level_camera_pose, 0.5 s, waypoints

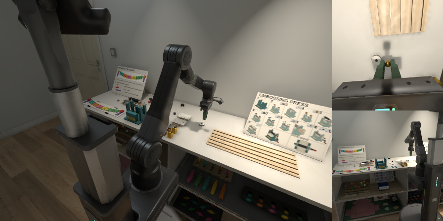R 277 550 894, 0 100 0, -52 0 -86, 15. Base. Camera 654, 1 49 87, 100 -1 0
R569638473500600500448500414015 B500500500

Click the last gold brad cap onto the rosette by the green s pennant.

R525631498500600500448500414000
